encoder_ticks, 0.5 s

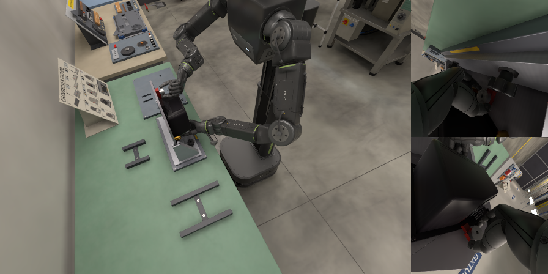R joints 49 30 -77 125 -13 -56 -37, 504 39 1176, 100 0 0, 0 95 -30, 21, tips 13 16 105, 13 62 105, 6 36 59, -8 33 52, -18 32 47. L joints 19 43 -67 101 -63 -24 -12, 504 109 960, 100 0 7, -4 86 50, 20, tips 13 -16 104, 12 -62 105, 6 -36 61, -8 -34 53, -18 -33 48. Torso joints 892. Base. Camera 522 691 1701, -13 -56 -82, -92 38 -11
2609,2386,1176,3465,1905,1416,1632,21,13,16,105,13,62,105,6,36,59,-8,33,52,-18,32,47,2264,2535,1289,3192,1330,1780,1916,20,13,-16,104,12,-62,105,6,-36,61,-8,-34,53,-18,-33,48,892,0,0,2048

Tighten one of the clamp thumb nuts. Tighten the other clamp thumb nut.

2612,2386,1176,3465,1912,1414,1629,13,12,22,105,12,58,105,6,37,62,-8,34,55,-18,32,49,2260,2534,1293,3190,1318,1785,1926,13,12,-21,104,12,-57,105,6,-36,62,-8,-34,55,-18,-33,50,892,0,0,2048
